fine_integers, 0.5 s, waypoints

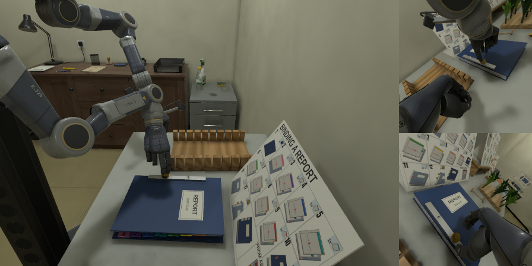R 427 -40 95, 0 0 -100, 26 -97 0, 42, tips 15 18 124, 23 75 125, 6 75 126, -10 40 66, -21 39 60. L 370 145 98, -21 -21 -96, -85 52 7, 0, tips 15 -42 124, 22 -51 126, 4 -49 125, -12 -51 122, -28 -53 109. Base. Camera 519 -672 561, 4 88 -48, 100 -4 1
42703,-3960,9469,31111,4101,-32,4234,1548,1773,12385,2319,7518,12547,649,7497,12557,-975,4029,6574,-2109,3948,5965,37021,14468,9810,14018,-24855,1169,0,1468,-4159,12359,2152,-5131,12554,375,-4927,12502,-1227,-5082,12175,-2774,-5271,10926,0,0,0

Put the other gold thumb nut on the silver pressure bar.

38706,-14470,9997,31222,3617,13,4208,1553,1774,12386,2329,7565,12546,645,7492,12561,-979,4019,6568,-2173,3958,5916,36998,14412,9829,14025,-24866,1153,29,1536,-4443,12317,2131,-4911,12466,381,-4879,12481,-1227,-5078,12177,-2767,-5268,10927,-4,-7,-2
